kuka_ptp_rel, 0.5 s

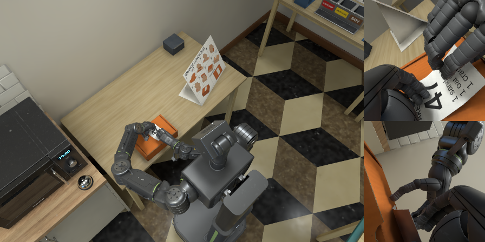R joints 0 12 -45 106 -64 -44 45, 488 -28 892, 76 -22 -62, 64 43 64, 23, tips 13 22 104, 17 57 105, 3 57 105, -11 57 102, -23 59 92. L joints 73 21 -99 69 108 -41 -40, 548 2 876, -7 -1 -100, -24 97 1, 42, tips 13 -12 104, 18 -67 105, 3 -66 105, -10 -67 102, -23 -69 91. Torso joints 781. Base. Camera -175 379 2437, 37 -32 -87, -68 -73 -2

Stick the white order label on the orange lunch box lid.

R: PTP_REL {A1 -1.72, A2 0.50, A3 -0.38, A4 1.92, A5 -0.23, A6 -0.73, A7 -0.59}
R: GRIP(22.3)
L: GRIP(46.0)
